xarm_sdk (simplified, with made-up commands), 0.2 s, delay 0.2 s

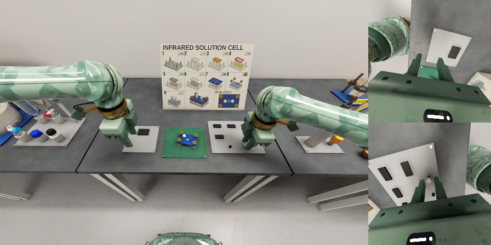R 458 -239 36, 1 0 -100, -100 0 -1, 24. L 435 182 106, 0 -1 -100, 100 -1 0, 40. Base. Head 1 49. Camera 192 1 462, 66 1 -75, 1 -100 0
right.set_servo_cartesian([458.4, -238.9, 36.5, -179.4, 0.0, -89.9])
right.set_gripper_position(182)
left.set_servo_cartesian([434.6, 181.9, 105.6, 179.9, 0.5, 89.6])
left.set_gripper_position(309)
base.move(0.0, 0.0, 0.0)
head.move(0.5, 48.8)

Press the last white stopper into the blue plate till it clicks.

right.set_servo_cartesian([458.3, -238.2, 32.0, -179.4, 0.0, -89.9])
right.set_gripper_position(0)
left.set_servo_cartesian([434.6, 182.0, 105.6, 179.9, 0.6, 89.6])
base.move(0.0, -0.1, 0.0)
